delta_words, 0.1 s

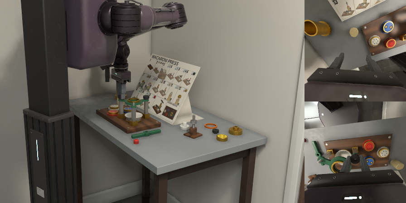R -138 497 1744, 0 100 0, -52 0 85, 28. L -226 469 1975, 0 100 0, 9 0 -100, 70. Base. Camera 630, 0 29 96, 100 -2 0

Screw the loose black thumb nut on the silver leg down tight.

R down 1 near 1 cw 25 close 28 L right 0 B500500500
